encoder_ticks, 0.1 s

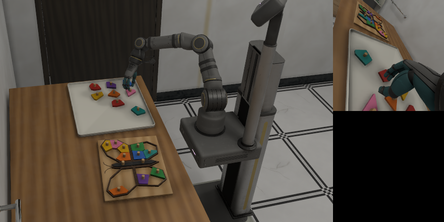R joints 98 46 58 85 0 66 -89, 375 -313 880, 1 1 -100, 77 63 1, 25, tips 13 20 105, 20 58 106, 6 59 105. Torso joints 446. Base. Camera 808 1453 2053, -27 -76 -59, -95 29 6
3159,2567,2713,3013,2049,2800,1040,25,13,20,105,20,58,106,6,59,105,446,0,0,2048

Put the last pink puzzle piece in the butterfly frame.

3147,2611,2672,2918,2034,2828,1039,26,13,20,105,20,59,106,6,59,105,446,0,0,2048
